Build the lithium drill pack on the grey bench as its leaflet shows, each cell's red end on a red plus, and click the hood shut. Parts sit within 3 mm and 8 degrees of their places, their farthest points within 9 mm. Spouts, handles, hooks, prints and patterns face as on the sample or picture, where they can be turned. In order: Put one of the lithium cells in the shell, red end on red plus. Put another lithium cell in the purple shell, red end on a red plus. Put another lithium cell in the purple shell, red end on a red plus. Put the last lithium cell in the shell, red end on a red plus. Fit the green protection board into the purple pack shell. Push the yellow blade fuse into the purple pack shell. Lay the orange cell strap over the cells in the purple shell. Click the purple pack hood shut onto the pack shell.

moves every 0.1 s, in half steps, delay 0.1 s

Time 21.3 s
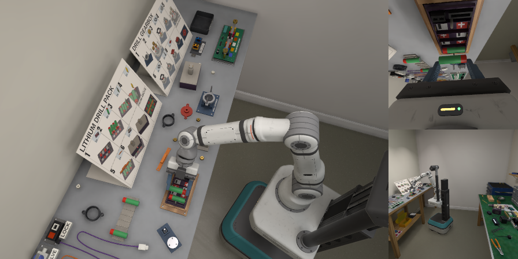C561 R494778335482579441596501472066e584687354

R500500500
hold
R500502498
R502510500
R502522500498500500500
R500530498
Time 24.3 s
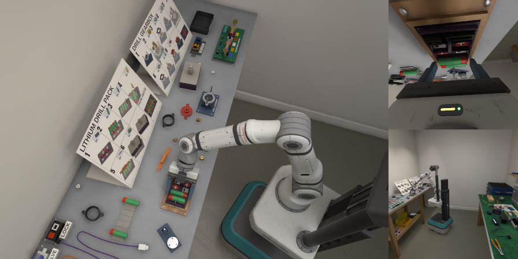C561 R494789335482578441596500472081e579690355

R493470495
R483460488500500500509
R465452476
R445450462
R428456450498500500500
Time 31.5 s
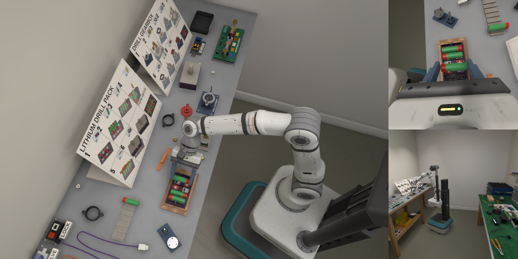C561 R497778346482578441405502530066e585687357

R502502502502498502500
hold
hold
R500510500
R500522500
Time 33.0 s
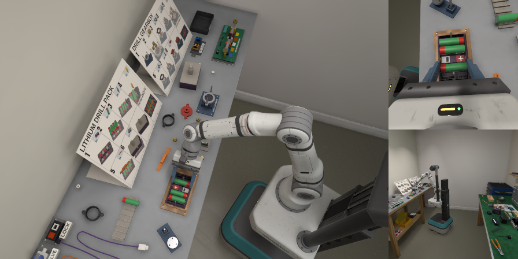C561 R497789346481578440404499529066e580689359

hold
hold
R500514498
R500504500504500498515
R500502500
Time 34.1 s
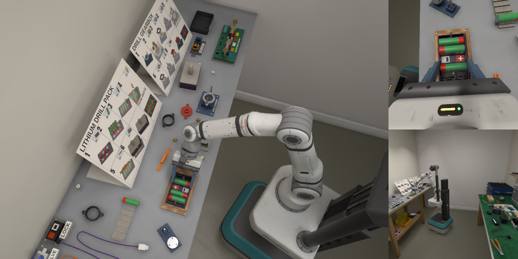C561 R497789346482578441404499529073e580689359

R502500500
hold
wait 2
R500494500
R500484500
R496470496502500500500
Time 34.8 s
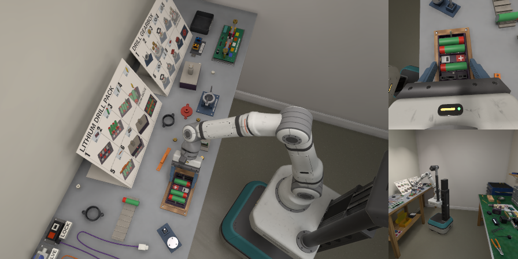C561 R497789346482578441404500529081e580689359

R487456495504500500509
R473444489508500499500
R456438483514500496500
R435444475523500493500
R420454471529500491500
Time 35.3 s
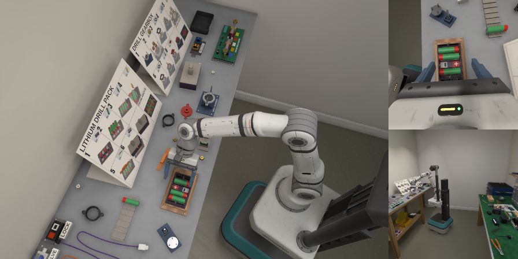C561 R492777344483582445404499529090e582688356

R410470466533500490500
R408486466537498490500
R408502466537498490500
R410512466535500490500
R414522469531500493500
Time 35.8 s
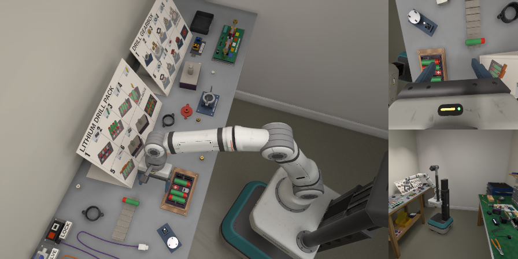C561 R469770336493596473404500527090e564698348

R423528472529500493500
R435530477523500493500
R449528479518500496500
R466522488510500499500
R481514492506500499500
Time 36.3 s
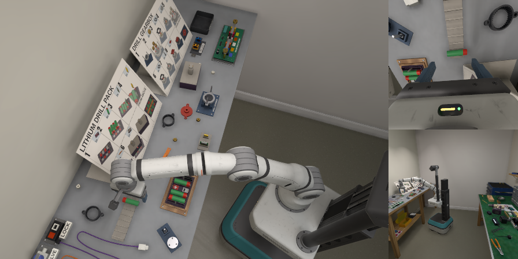C561 R450777329500600497404501527090e543719339

R492506497
hold
hold
hold
hold
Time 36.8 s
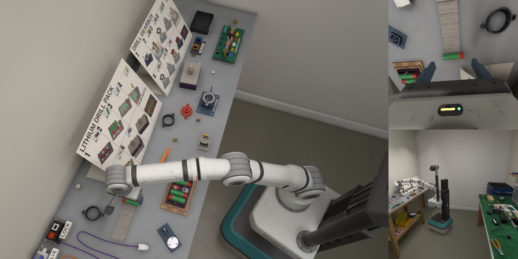C561 R447779328500600500404500527090e539724337

R500506498
R499516494500498500497
R499532490
R499542490500498500500
R499544492
R499540494
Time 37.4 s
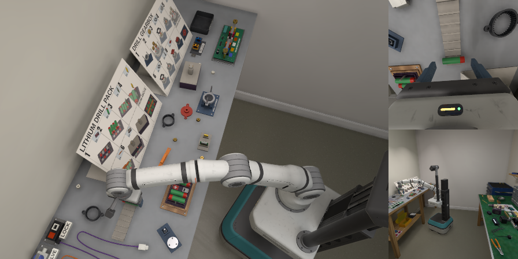C561 R447785326500600500403500526087e539725336

R500530496
R500518500
R500506500
hold
hold
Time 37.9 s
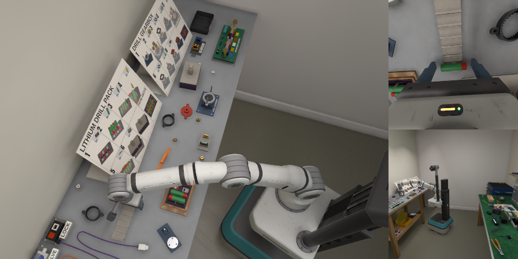C561 R447792326500600500403500526087e539725336

R500498500500498500467
hold
hold
hold
hold
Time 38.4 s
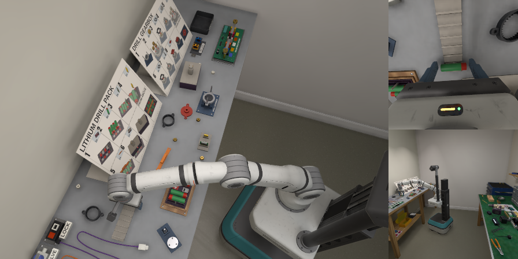C561 R447792325500600500403500525073e539725336

hold
hold
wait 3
R500494500
R502484500
R508470503496502502500
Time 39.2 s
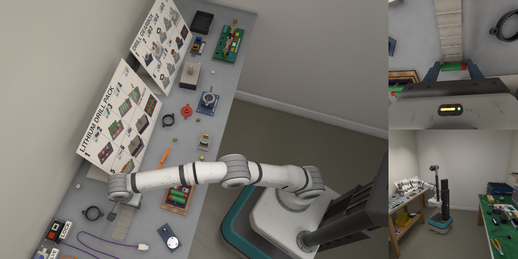C561 R447791325500600500403500525066e539725336

R517458506494502503500
R536450512488500503500
R552448516482500504500
R573450522475502507500
R585460525467502510500
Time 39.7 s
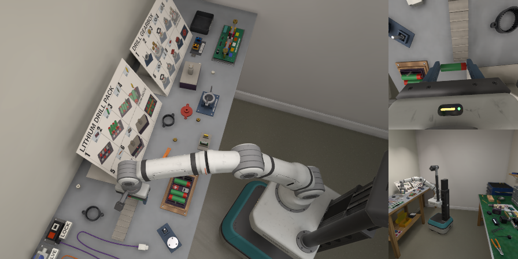C561 R456780328497599489403500526066e547713340

R594470528463502510500
R598478531461502510500
R600490531459500511500
R600500531459500511500
R589510526465502508500
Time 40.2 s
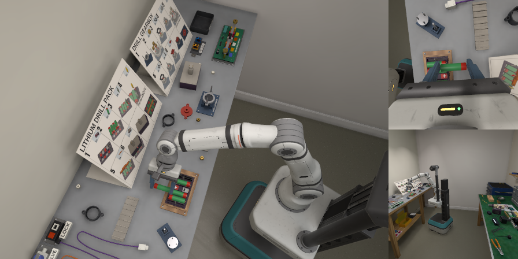C561 R481774336486589456404498528066e574692351

R575518522472500505500
R550518515484500504500
R527514509492500501500
R512506503
hold
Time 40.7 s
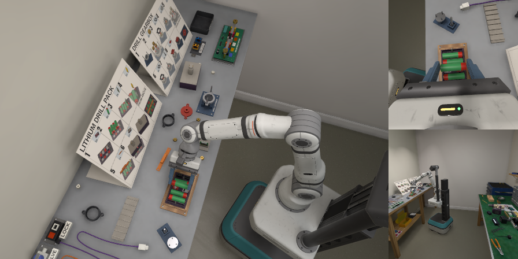C561 R495778340482579441404499529066e585687356

hold
hold
R500512500
R500524502
R500532502498500500500
R500534500
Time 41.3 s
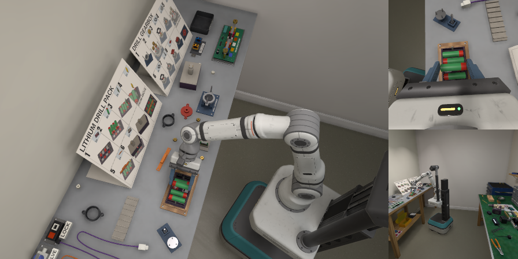C561 R496780340482579441404500529066e584687356

R502530500
R502522500
R500516500
R500516500
R500520498
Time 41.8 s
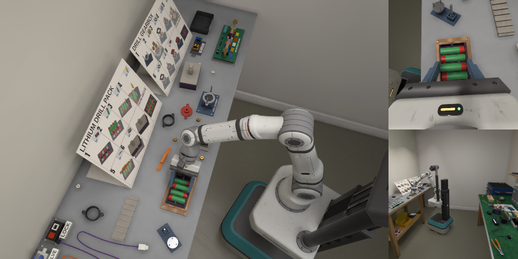C561 R496787341482578440404500529066e580689357

R500522498
R500522498
R500526498
R500526498
R500524498
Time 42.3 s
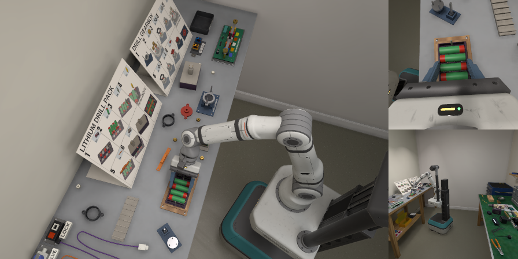C561 R496789341481577440404499529067e579690357

hold
hold
R500512498
R500504500504500500515
R500502500
hold
